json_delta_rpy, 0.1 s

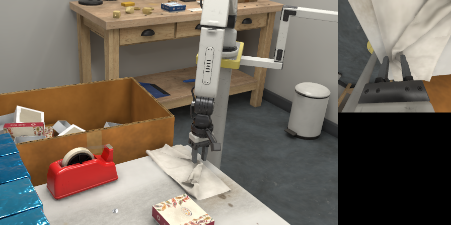R 492 0 782, 0 0 -100, 66 -75 0, 26. Camera 1634 124 1497, -88 -18 -44, -22 97 5

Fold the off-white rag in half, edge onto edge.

{"arm": {"position": {"x": 6.9, "y": -3.2, "z": 10.8}, "rotation": {"roll": 0.0, "pitch": 0.0, "yaw": -2.5}}}
